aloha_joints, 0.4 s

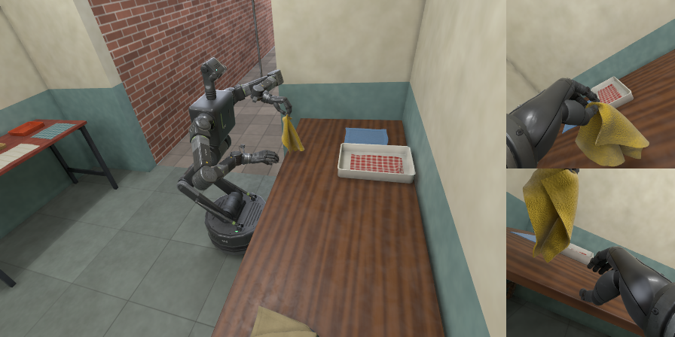R joints 53 60 -98 138 -45 -68 114, 405 -126 74, 66 34 -67, 71 0 70, 47, tips 15 16 124, 21 78 125, 4 78 125, -12 79 121, -28 81 109. L joints 106 33 -84 132 37 -92 98, 465 36 294, 50 -18 -85, -86 0 -51, 0, tips 21 -48 121, 30 -60 127, 4 -52 123, -13 -50 122, -28 -52 109. Torso joints 252. Base. Camera 829 -1388 986, -33 74 -58, 94 31 -13
[1.851, 0.583, -1.473, 2.311, 0.648, -1.600, 1.711, 0.00, 0.021, -0.048, 0.121, 0.030, -0.060, 0.127, 0.004, -0.052, 0.123, -0.013, -0.050, 0.122, -0.028, -0.052, 0.109, 0.923, 1.044, -1.716, 2.405, -0.791, -1.188, 1.992, 0.49, 0.015, 0.016, 0.124, 0.021, 0.078, 0.125, 0.004, 0.078, 0.125, -0.012, 0.079, 0.121, -0.028, 0.081, 0.109, 0.252, 0.000, 0.000, 0.000]

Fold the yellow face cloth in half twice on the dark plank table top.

[1.882, 0.554, -1.434, 2.282, 0.710, -1.627, 1.692, 0.00, 0.019, -0.073, 0.108, 0.020, -0.038, 0.118, 0.005, -0.046, 0.121, -0.013, -0.050, 0.122, -0.028, -0.051, 0.109, 0.971, 1.110, -1.695, 2.418, -0.698, -1.115, 2.011, 0.48, 0.015, 0.016, 0.124, 0.021, 0.077, 0.125, 0.004, 0.079, 0.125, -0.012, 0.079, 0.121, -0.028, 0.081, 0.109, 0.252, 0.000, 0.000, 0.000]
